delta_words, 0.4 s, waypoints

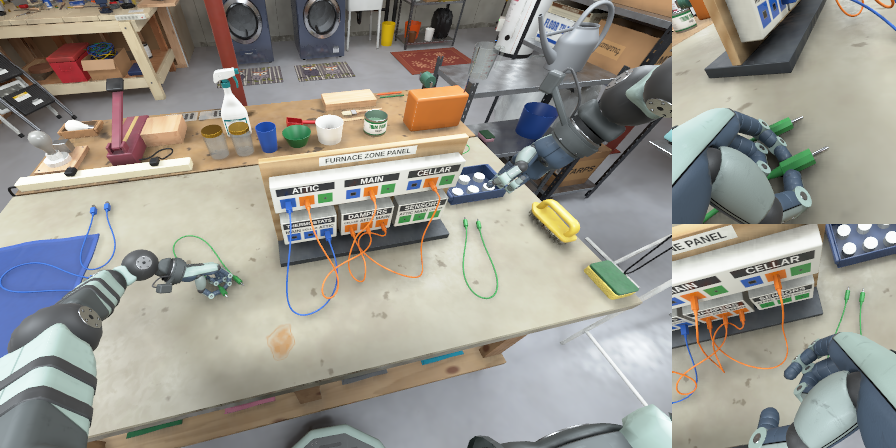R 269 326 373, -76 57 -31, 28 72 64, 20, tips 14 17 91, 14 62 92, 5 37 62, -8 34 55. L -299 679 355, 43 83 -35, -63 -1 -78, 2, tips 15 -28 89, 17 -48 91, 5 -37 55, -8 -34 49. Base. Head -8 49. Camera 677, 0 75 66, 100 0 0

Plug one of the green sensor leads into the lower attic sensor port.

R right 0 open 1t500500500i500500500m500500500r500500501 L up 7 near 1 tipaway 0 close 2t500496499i499504498m500499498r500499498
